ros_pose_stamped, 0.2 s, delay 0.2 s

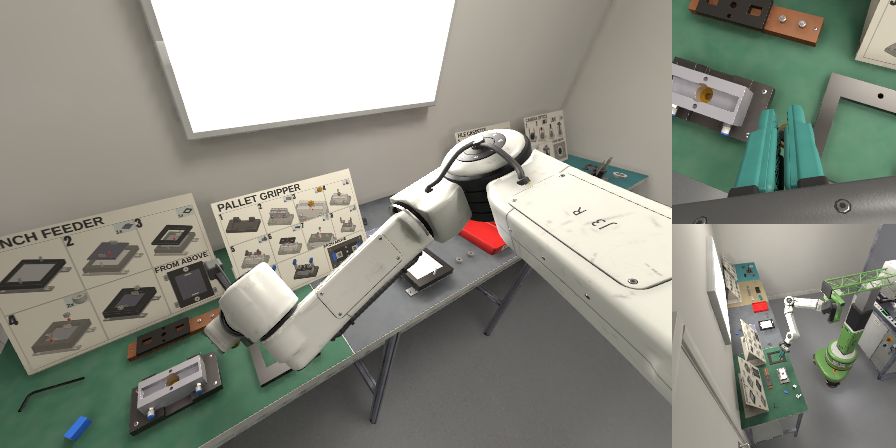R 865 153 140, 54 22 -81, 38 -92 0, 9. Base. Head -36 36. Camera 514 144 592, 66 -47 -58, -58 -81 0
pose: {position: {x: 0.8653, y: 0.1529, z: 0.1398}, orientation: {x: -0.933, y: -0.185, z: -0.302, w: 0.058}}
gripper: {position: 0.0088}
base: {forward: 0.0000, left: 0.0000, turn_left: 0.000}
head: {pan: -0.620, tilt: 0.620}

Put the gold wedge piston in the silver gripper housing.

pose: {position: {x: 0.8875, y: 0.2533, z: 0.1392}, orientation: {x: -0.904, y: -0.295, z: -0.294, w: 0.095}}
gripper: {position: 0.0003}
base: {forward: 0.0001, left: 0.0001, turn_left: 0.000}
head: {pan: -0.618, tilt: 0.620}
